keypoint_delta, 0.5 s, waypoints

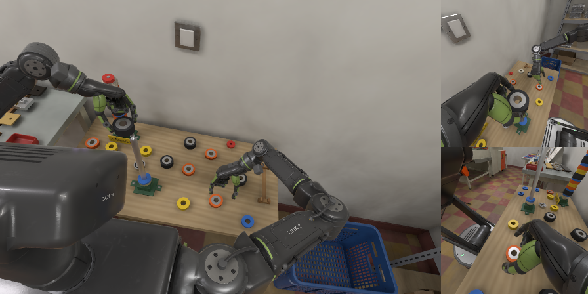R 107 774 373, -9 87 -49, -98 0 17, 47, tips 15 5 124, 15 89 126, 6 44 74, -10 40 66, -21 40 59. L -213 500 439, 32 87 -39, -77 -1 -64, 32, tips 15 -14 124, 15 -78 125, 6 -45 62, -10 -43 56, -22 -42 51. Base. Camera 868, 10 79 60, 99 -13 0

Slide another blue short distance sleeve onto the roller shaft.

R599546434528500510517500485t499499500m500500500r500500499l500500500 L514501496511499509490499489t501485498i501514498m500500500r500501500l500500500
